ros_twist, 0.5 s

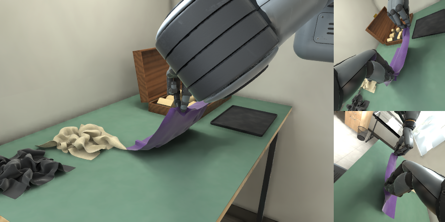R 373 -140 986, -1 2 -100, 12 99 1, 0, tips 16 39 123, 23 46 124, 6 48 123, -14 43 56. L 384 84 974, 3 -4 -100, -70 72 -4, 0, tips 16 -38 125, 24 -51 125, 6 -50 126, -14 -43 56. Base. Camera 42 745 1224, 48 -81 -34, -85 -52 4

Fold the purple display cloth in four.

right_twist: {linear: {x: 0.081, y: 0.000, z: 0.078}, angular: {x: 0.01, y: 0.00, z: -0.09}}
right_gripper: {position: 0.000}
right_thumb: {thumb_x: 0.000, thumb_y: 0.000, thumb_z: 0.000}
right_index: {index_x: 0.000, index_y: 0.000, index_z: 0.000}
right_middle: {middle_x: 0.000, middle_y: 0.000, middle_z: 0.000}
right_ring: {ring_x: 0.000, ring_y: 0.000, ring_z: 0.000}
left_twist: {linear: {x: 0.072, y: 0.002, z: 0.069}, angular: {x: 0.00, y: 0.00, z: 0.00}}
left_gripper: {position: 0.000}
left_thumb: {thumb_x: 0.000, thumb_y: 0.000, thumb_z: 0.000}
left_index: {index_x: 0.000, index_y: 0.000, index_z: 0.000}
left_middle: {middle_x: 0.000, middle_y: 0.000, middle_z: 0.000}
left_ring: {ring_x: 0.000, ring_y: 0.000, ring_z: 0.000}
cmd_vel: {linear: {x: 0.000, y: 0.000}, angular: {z: 0.000}}
